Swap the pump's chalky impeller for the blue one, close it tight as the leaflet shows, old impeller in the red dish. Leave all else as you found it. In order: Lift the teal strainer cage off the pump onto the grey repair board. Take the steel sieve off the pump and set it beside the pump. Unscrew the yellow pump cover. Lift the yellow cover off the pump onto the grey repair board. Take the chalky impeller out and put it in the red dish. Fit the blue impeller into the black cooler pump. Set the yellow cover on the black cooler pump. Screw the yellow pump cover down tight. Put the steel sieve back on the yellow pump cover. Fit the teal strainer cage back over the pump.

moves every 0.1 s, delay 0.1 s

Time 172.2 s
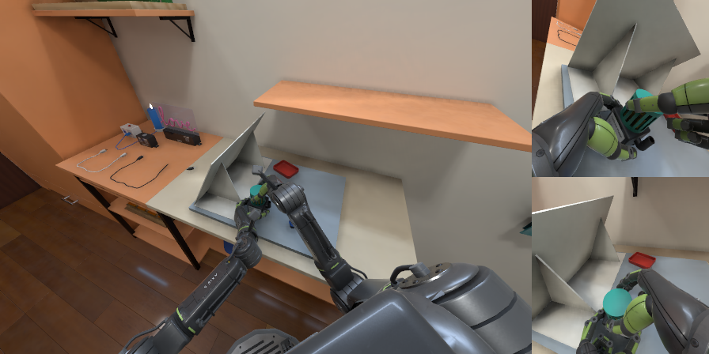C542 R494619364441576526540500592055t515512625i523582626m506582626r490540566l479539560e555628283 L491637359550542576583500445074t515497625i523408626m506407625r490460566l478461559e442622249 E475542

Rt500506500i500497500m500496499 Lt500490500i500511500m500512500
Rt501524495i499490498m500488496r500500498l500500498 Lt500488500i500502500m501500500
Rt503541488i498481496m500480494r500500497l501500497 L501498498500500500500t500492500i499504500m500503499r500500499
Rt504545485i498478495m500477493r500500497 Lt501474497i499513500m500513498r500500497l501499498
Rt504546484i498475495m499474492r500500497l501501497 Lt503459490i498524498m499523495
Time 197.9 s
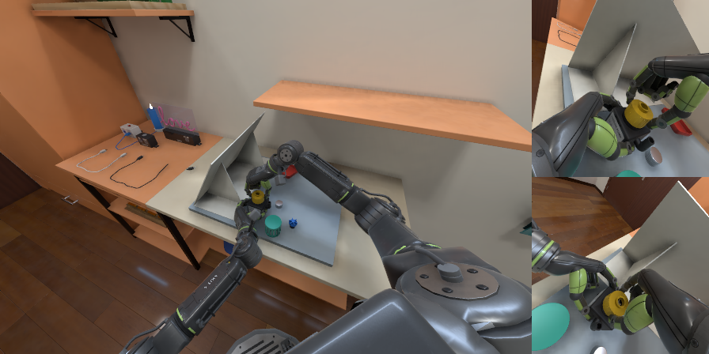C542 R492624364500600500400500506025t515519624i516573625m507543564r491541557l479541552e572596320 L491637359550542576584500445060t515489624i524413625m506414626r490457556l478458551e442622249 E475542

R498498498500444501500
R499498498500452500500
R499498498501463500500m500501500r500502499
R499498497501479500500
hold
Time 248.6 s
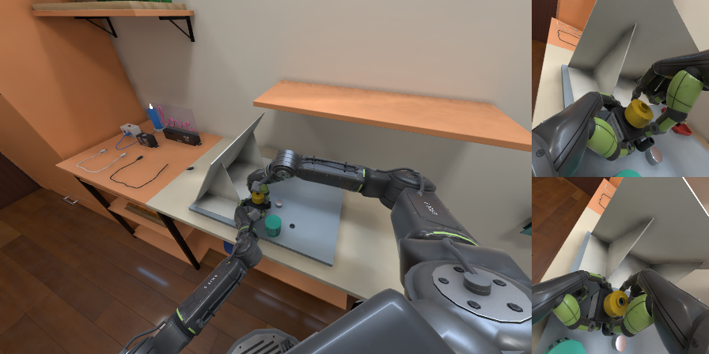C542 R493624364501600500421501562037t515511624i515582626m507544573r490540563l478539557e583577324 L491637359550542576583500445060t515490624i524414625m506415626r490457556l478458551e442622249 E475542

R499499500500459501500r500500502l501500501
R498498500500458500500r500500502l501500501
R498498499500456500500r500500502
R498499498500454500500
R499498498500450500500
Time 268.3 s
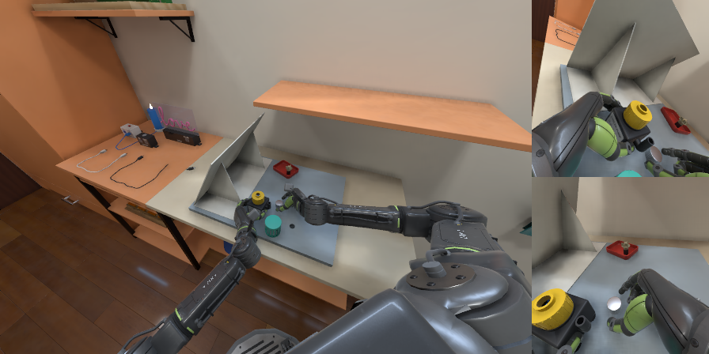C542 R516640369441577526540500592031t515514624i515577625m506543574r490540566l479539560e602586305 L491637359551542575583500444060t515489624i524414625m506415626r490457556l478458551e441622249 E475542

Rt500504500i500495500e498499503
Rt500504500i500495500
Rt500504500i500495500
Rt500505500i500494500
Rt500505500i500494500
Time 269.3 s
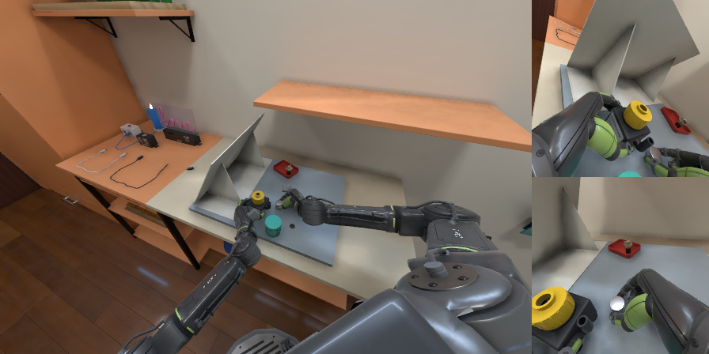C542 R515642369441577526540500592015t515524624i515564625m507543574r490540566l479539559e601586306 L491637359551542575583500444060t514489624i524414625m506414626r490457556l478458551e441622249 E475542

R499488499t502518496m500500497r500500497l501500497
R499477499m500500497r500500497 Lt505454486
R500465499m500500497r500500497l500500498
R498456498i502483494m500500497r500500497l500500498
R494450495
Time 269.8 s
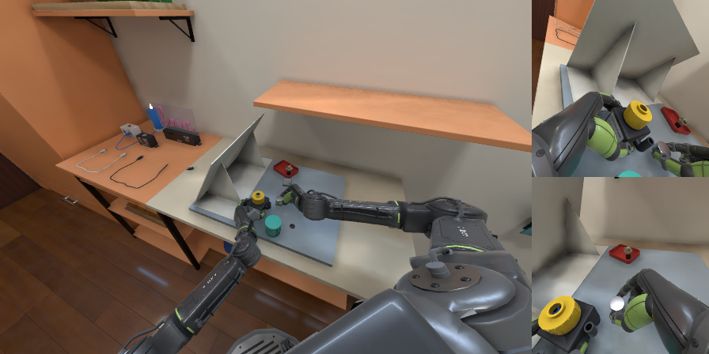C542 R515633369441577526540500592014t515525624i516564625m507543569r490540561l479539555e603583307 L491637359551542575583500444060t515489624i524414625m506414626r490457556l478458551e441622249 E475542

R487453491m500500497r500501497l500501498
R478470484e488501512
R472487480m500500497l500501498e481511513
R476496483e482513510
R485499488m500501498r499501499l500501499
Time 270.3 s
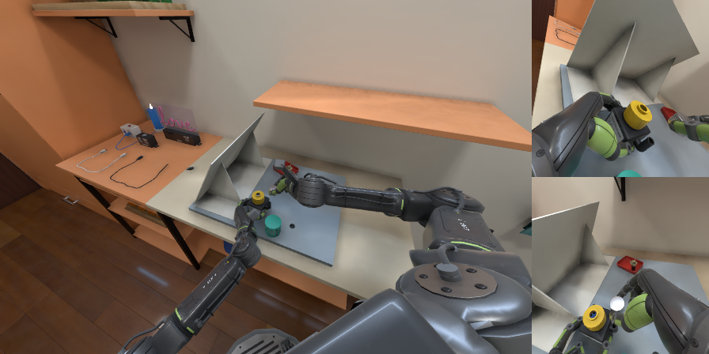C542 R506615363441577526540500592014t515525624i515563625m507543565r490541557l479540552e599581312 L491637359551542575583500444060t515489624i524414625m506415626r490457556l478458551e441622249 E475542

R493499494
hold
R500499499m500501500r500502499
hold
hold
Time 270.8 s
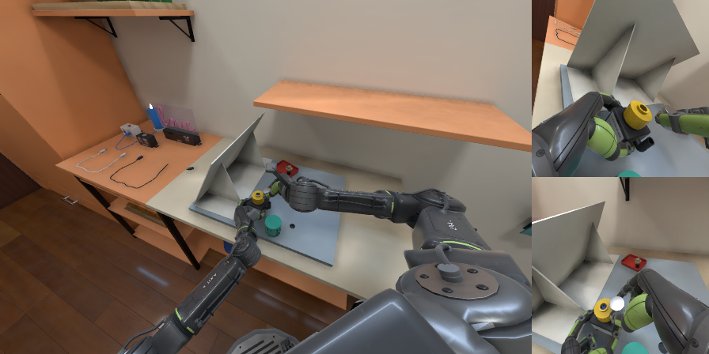C542 R502615361441577526540500592015t515525624i515563625m507545563r490543556l478541551e596583313 L491637359551542575583500444060t515489624i524414625m506415626r490457556l478458551e441622249 E475542

R493499501
R487500504
R482500506
R481501506
R485504504
R492505502
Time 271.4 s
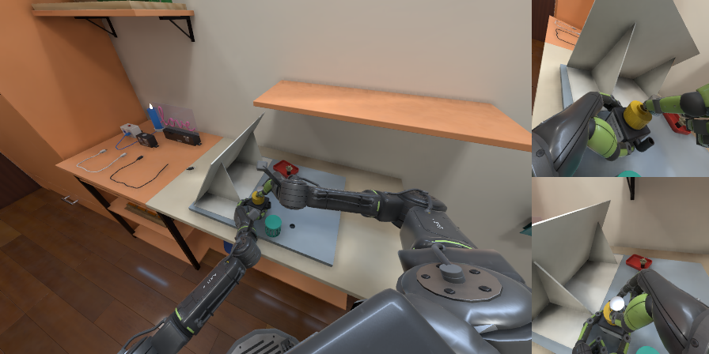C542 R496615363441577525540500592015t515525624i515563625m507545563r490543556l478541551e589587316 L491637359551542575583500444060t515489624i524414625m506415626r490457556l478458551e441622249 E475542

R497503500 Lt506453486
hold
hold
hold
R499499499
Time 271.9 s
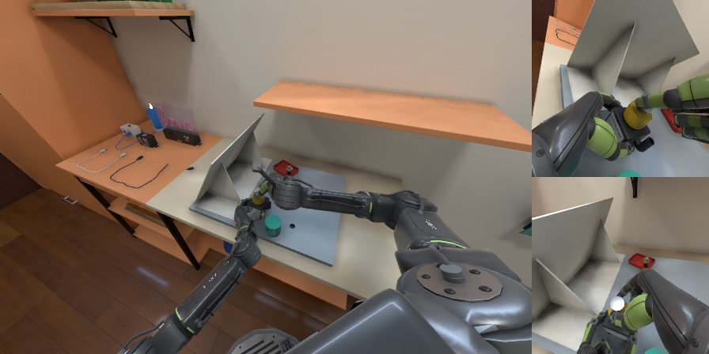C542 R494617364441577526540500592015t515525624i515563625m507545563r490543556l478541551e587589317 L491637359551542575583500444060t515489624i524414625m506415626r490457556l478458551e441622249 E475542

R499501499
R499502498
R500503498
R500503498
R500504498
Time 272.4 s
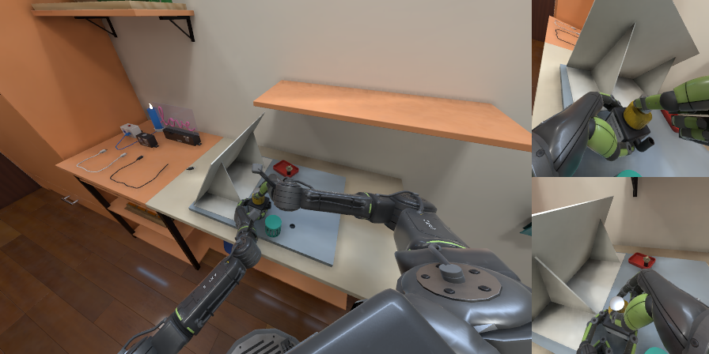C542 R493618364441577525540500592015t515525624i515563625m507545563r490543556l478541551e587589316 L491637359551542575583500444060t515489624i524414625m506415626r490457556l478458551e441622249 E475542

R500499499500500500500
L500499499
R499496499
hold
hold
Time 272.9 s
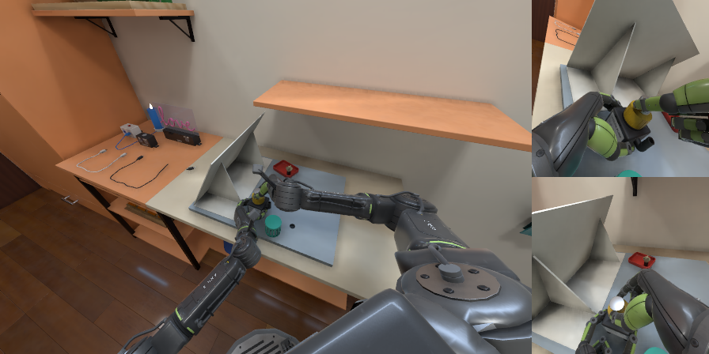C542 R494619364441577525540500592015t515525624i515563625m507545563r490543556l478541551e587589316 L491637359551542575583500444060t515489624i524414625m506415626r490457556l478458551e441622249 E475542

hold
Rt503516496i503485495
R499498499500499499500t501508498i501493498
R499499499500498499500t500499500i499500500
R499499499500498500500t500497500i499502500
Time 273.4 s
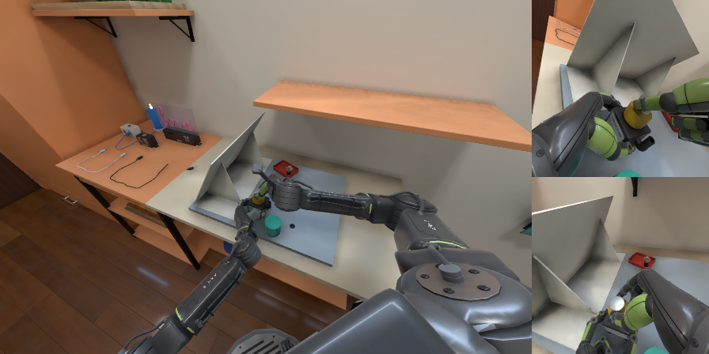C542 R493618364441577525539500592015t515525624i516564625m507545563r490543556l478541551e587589316 L491637359551542575583500444060t516489624i524414625m506415626r490457556l478458551e441622249 E475542

R500499498500498500500t500496500i500504500
R500499499500498500500t500489500i500513500m500499503r500498502l500499502
R500498499500498500500t500480500i500523500m500499506r500499504l501497503
R502491498t500485500i500519500r500497504l501498505
R506484496500499500500m499500506r500499506
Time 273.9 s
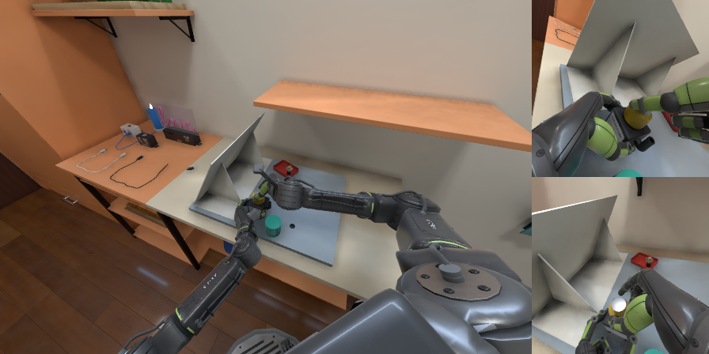C542 R493618364440577523535500593034t514513625i515579626m507544566r490542558l478540553e588588316 L491637359551542575583500444060t516490624i524414625m506415626r490457556l478458551e441622249 E475542

R513484487500497500500m499500505r500500504l500500502
R521490478500495500500t501500500m500499504r500500504l500500502
R528504468500493500500m500500503
R532517463500491500500r500500502l500500502
R530522463500491500500m500500501
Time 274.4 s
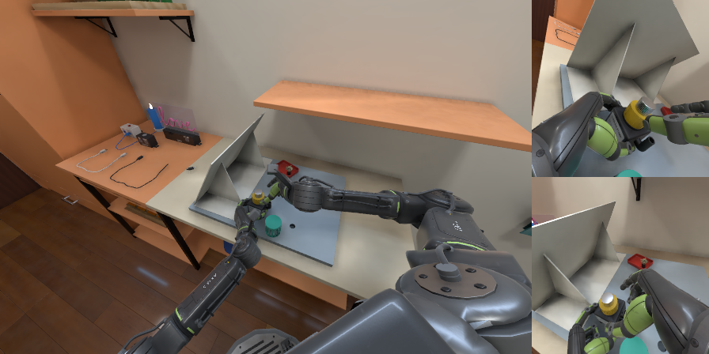C542 R502614355439577518529500596047t515505624i515589626m506543574r490540565l478539558e600581310 L491637359551542575583500444060t516490624i524414625m506415626r490457556l478458551e441622249 E475542

R526520468500491500500r500500501l500500502
R519515475500493500500
R513510482499495500500
R506504491
R502500497
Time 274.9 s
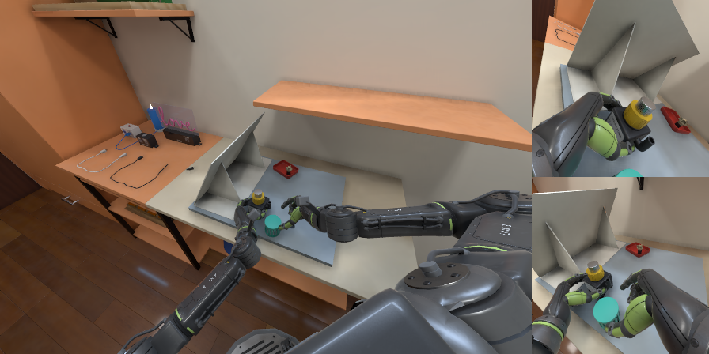C542 R515624340437577509515500599047t515505624i515589626m506544575r490540566l478539560e614568299 L491637359551542575583500444060t516490624i524414625m506415626r490457556l478458551e441622249 E475542

hold
hold
hold
hold
hold
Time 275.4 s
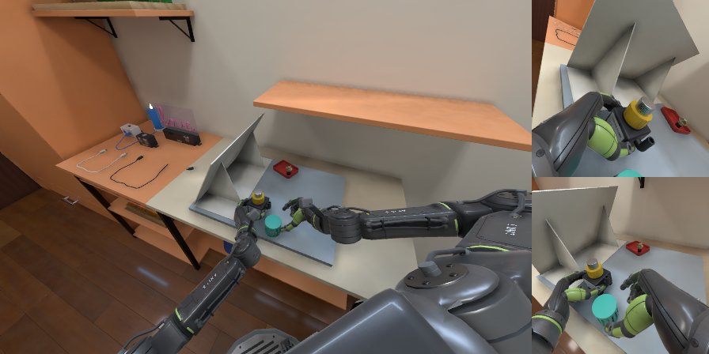C542 R516625339437577509514501599047t515505624i515589626m506544575r490540566l478539560e615567298 L491637359551542575583500444060t516490624i524414625m506415626r490457556l478458551e441622249 E475542

R499500500
Lt504453486
R499499500
hold
R499498499501500500500
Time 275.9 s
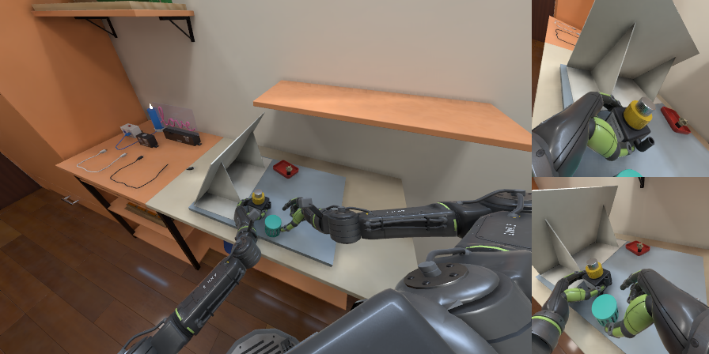C542 R516625340437577509515501599047t515505624i515589626m506544575r490540566l478539560e614568298 L491637359551542575583500444060t515490624i524414625m506415626r490457556l478458551e441622249 E475542

hold
Rt500498500i501502500m500500504
Rt500493500i504508500m499504521
Rt500487500i506511500m498525542
Rt500486499i506511500m500549543
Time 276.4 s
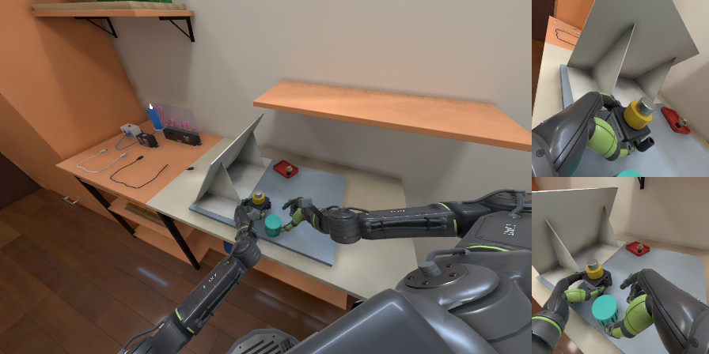C542 R516625340437577509515500599051t515502625i516592626m506543582r490540566l478539560e614568298 L491637359551542575583500444060t515490624i524414625m506415626r490457556l478458551e441622249 E475542

Rt500491498i505509498m501556526
Ri503505499m502535507
Rm501518500
Rt500499500
R499500499t500508501i500494501m500494500
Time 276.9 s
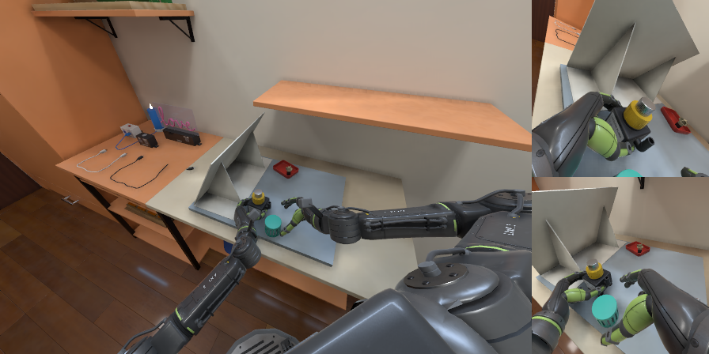C542 R516625340437577509515500599096t515488623i524606624m506603625r490540566l478539560e614568298 L491637359551542575583500444060t515490624i524414625m506415626r490457556l478458551e441622249 E475542

R496503499t500510501i500495501m500494500
R493507499t500508501i500494500m500494500
R489510500t500506500i500495500m500494500
R486513501t500506500i500495500e491518507
R487513501t500506500i500494500m500495500
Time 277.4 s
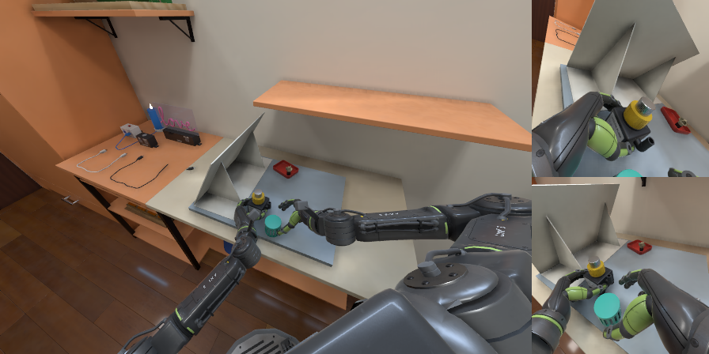C542 R513628340437577509515500599084t515498624i524597625m506597625r490540566l478539560e612573300 L491637359551542575583500444060t515490624i524414625m506415626r490457556l478458551e441622249 E475542

R488511500t500506500i500495500m500495500
R491508499t500506500i500495500m500495500
R494506499t500506500i500494500m500495500
Rt500505500i500494500m500495500
Rt500505500i500494500m500495500
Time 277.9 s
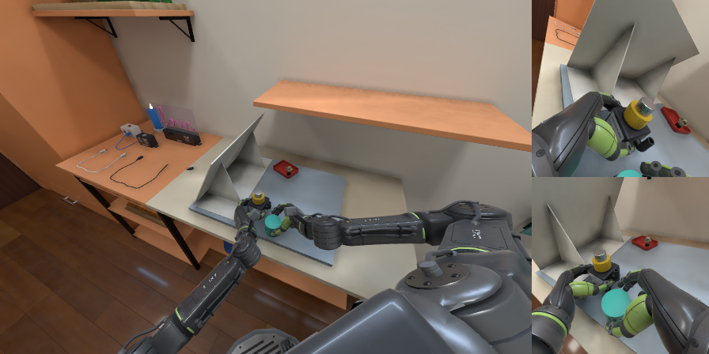C542 R508634341437577509515500599066t515508624i523589625m506589625r490540566l478539560e608580302 L491637359551542575583500444060t515490624i524414625m506415626r490457556l478458551e441622249 E475542

Rt500505500i500495500m500495500
R499499499i500495500m500495500
Rt500504500i500495500m500495500
Rt500499500i500499500m501500500
Rt500508500i500497500m500498500r500500499l501500499
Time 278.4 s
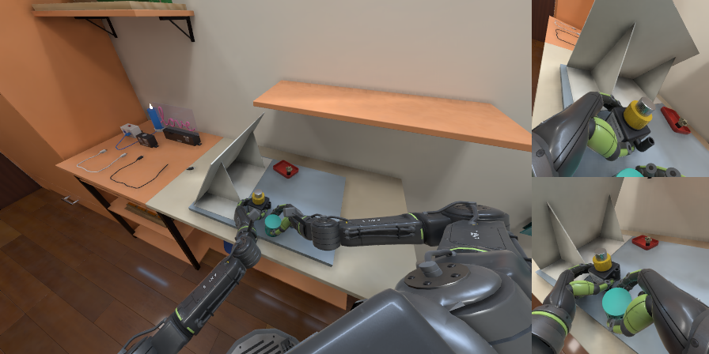C542 R507634341437577509515500599054t515512624i524582625m506582625r490540566l478539560e608581302 L491637359551542575583500444060t515490624i524414625m506415626r490457556l478458551e441622249 E475542

Rt501516498i500494500m500494499r500500497l501500497
Rt501522497i499491499m499491498
R500498499t501519497i499490499r500500497l501500497
R500490499t501520497i499488499m500489498r500500497l501501497
R499480499r500500497
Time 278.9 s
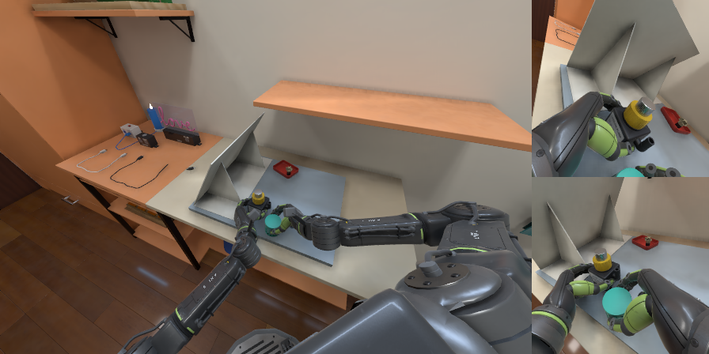C542 R507634341437577509515500599052t515515624i524581625m506582625r490540563l479539557e608581302 L491637359551542575583500444060t515490624i524414625m506415626r490457556l478458551e441622249 E475542

R499468499r500500497l500500498
R499458500r500500497l500500498
R496450504
R493448510500501500500
R484459523500507500500t502521496r499501498l500501499e481505522
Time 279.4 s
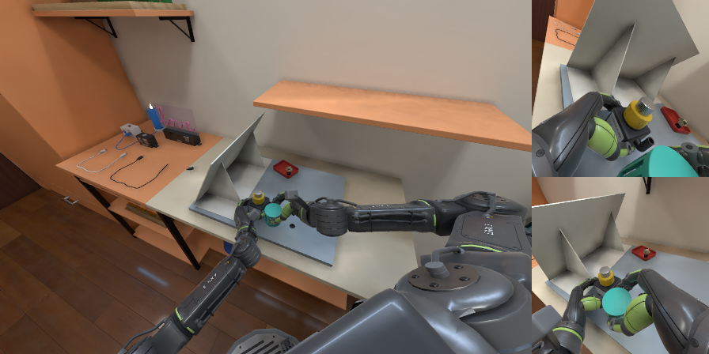C542 R507616342437577510515500599052t515514624i524581625m506581625r491540558l479540553e609574304 L491637359551542575583500444060t515489624i524414625m506415626r490457556l478458551e441622249 E475542

R476474535500514500500e463523532
R473487538500515500500e455525532
R476496535500513500500r500502499l500501499
R483503525501509500500
R490506514501506500500
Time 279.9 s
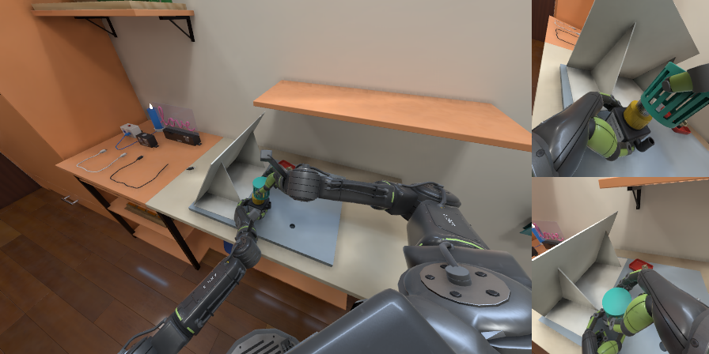C542 R496604359440577521534501594051t515514624i524581626m506581625r490541557l478541552e591582317 L491637359551542575583500444060t515490624i524414625m506415626r490457556l478458551e441622249 E475542

R496504505
hold
R500499499501501500500
hold
R499499498500500500500
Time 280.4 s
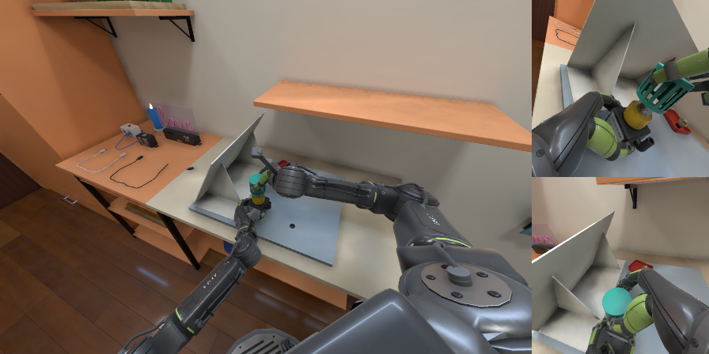C542 R494605363441577526540500592051t515514624i524581626m506581625r490542556l478542551e586585319 L491637359551542575583500444060t515489624i524414625m506415626r490457556l478458551e441622249 E475542

hold
hold
hold
hold
hold
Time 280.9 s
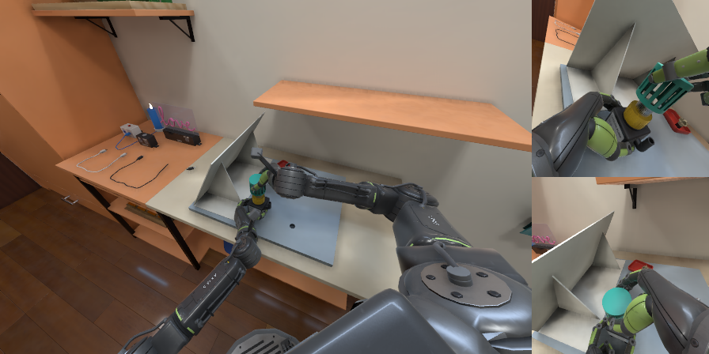C542 R494606363441577526540500592051t515514624i524581626m506581625r490542556l478542551e586585319 L491637359551542575583500444060t515490624i524414625m506415626r490457556l478458551e441622249 E475542

hold
hold
R500499498
R501501498
R502503497
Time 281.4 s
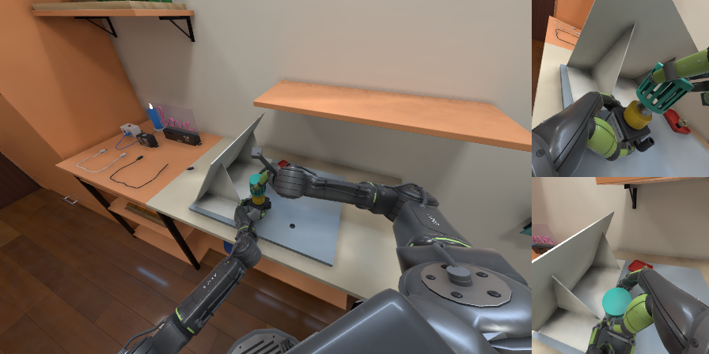C542 R494606363441577526540500592051t515514624i524581626m506581625r490542556l478542551e586585319 L491637359551542575583500444060t515490624i524414625m506415626r490457556l478458551e441622249 E475542

R501504498
R500504499
R499504499
R499505498
R499505498
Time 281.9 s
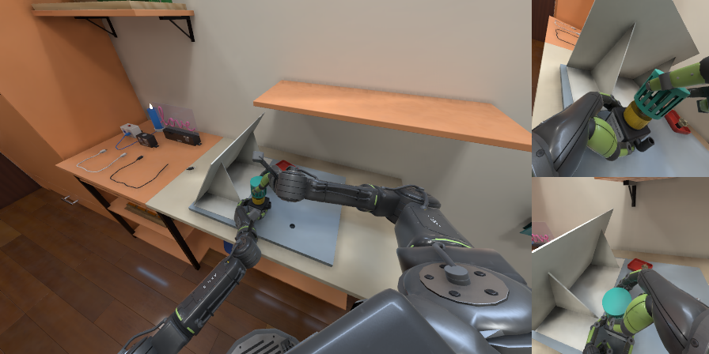C542 R494608363441577526540500592051t515514624i524581626m506581625r490542556l478542551e587586318 L491637359551542575583500444060t515490624i524414625m506415626r490457556l478458551e441622249 E475542

R499504499
R499504499
R500504498
R500504498
R500504499
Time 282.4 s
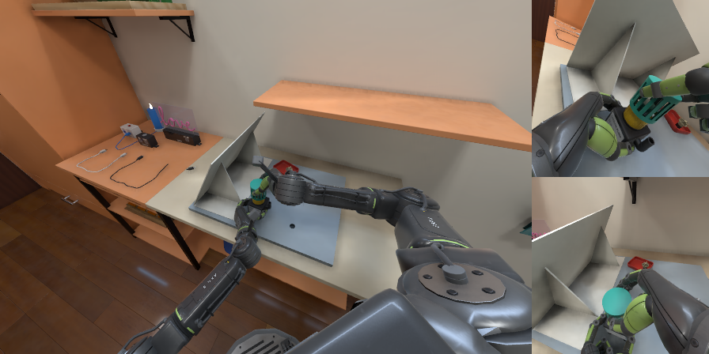C542 R494611363441577526540500592051t515514624i524581626m506581625r490542556l478542551e587587317 L491637359551542575583500444060t515490624i524414625m506415626r490457556l478458551e441622249 E475542

R499505499
R499505499
R500504499
R500504499
R500504498
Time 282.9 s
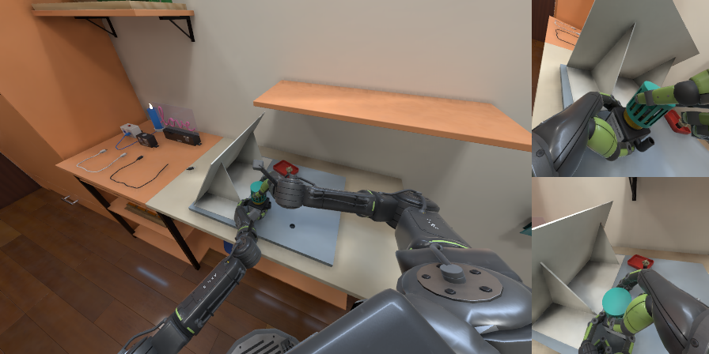C542 R494614363441577525540500592051t515514624i524581626m506581625r490542556l478542551e587588317 L491637359551542575583500444060t515490624i524414625m506415626r490457556l478458551e441622249 E475542

R499504498
R499504499
R499504499
R500504499e501498500
R500504499 Lt506453486m498525494
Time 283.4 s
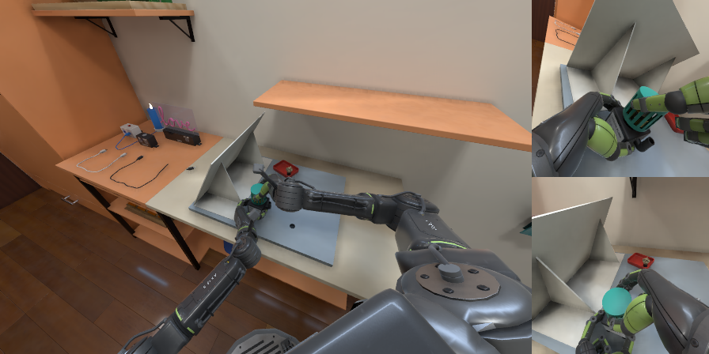C542 R494617363441577525540500592051t515514624i524581626m506581625r490542556l478542551e587589316 L491637359551542575583500444060t515490624i524414625m506415626r490457556l478458551e441622249 E475542

R500504499
R499504498
R500505499
R500506499
R499499499500500500500 L499499500500500500500
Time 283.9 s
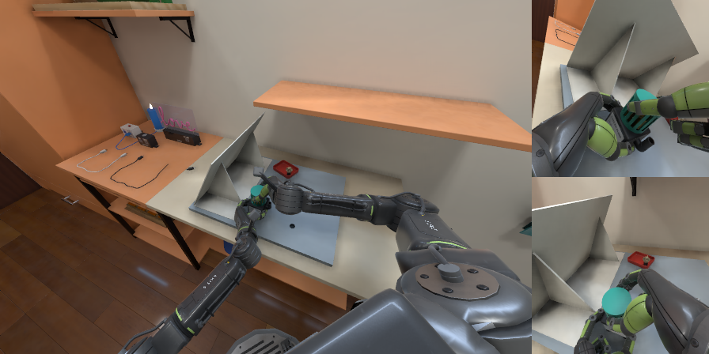C542 R494620363441576526540500592051t517514624i524581626m507581625r490542556l478542551e588589316 L491637359551542575583500444060t515490624i524414625m505415626r490457556l478458551e441622250 E475542

hold
hold
R500500499 L500499499
hold
hold
Rt500522496
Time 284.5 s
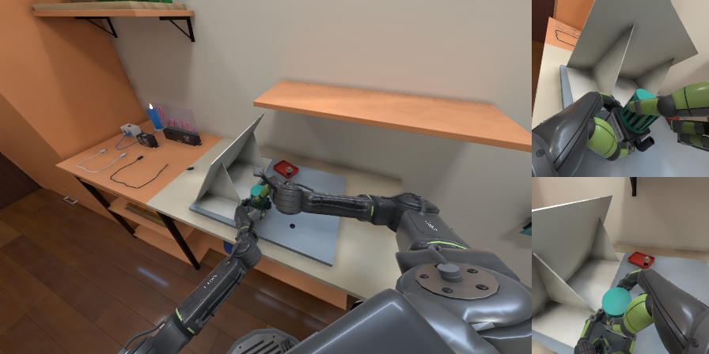C542 R494619363441576526540500592051t516514624i524581626m507581625r490542556l478542551e588589316 L491637359551542575583501444060t516490624i524414625m505415626r490457556l478458551e442622249 E475542

R500501499499500499500t502536490i498481496m499483496
R500504499t503546484i497476495m499478494
R500506498
R500508498t503547483i498475495m500477494
R500510498 Lt504453486m500524494
R500512499
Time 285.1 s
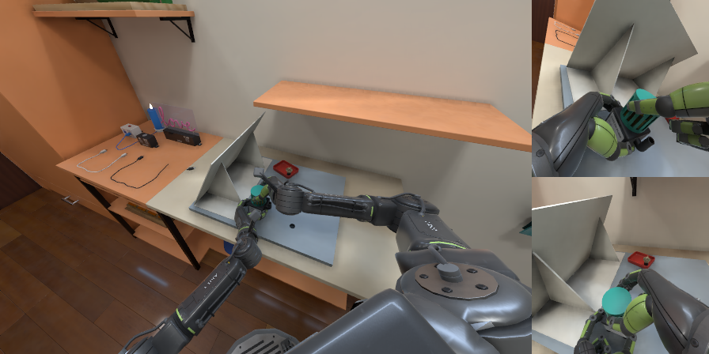C542 R494620363441576526540499592050t518515624i525580625m507580625r490542556l478542551e588590316 L491637360551542575583501444060t515489624i524414625m505415626r490457556l478458551e442622250 E475542

R500514499
R500515499 L499499500
R499517500
R499519500
R499521500
